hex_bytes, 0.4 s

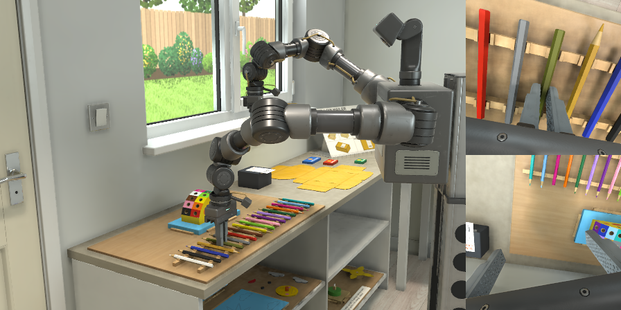R 82 292 1955, 0 100 0, -19 0 -98, 110. L -46 582 1500, 0 100 0, -55 0 -84, 10. Base. Camera 614, 0 20 98, 100 2 0

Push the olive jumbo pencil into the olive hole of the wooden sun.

82981783581A7E37555D17FF8007CD800800800FED800800800
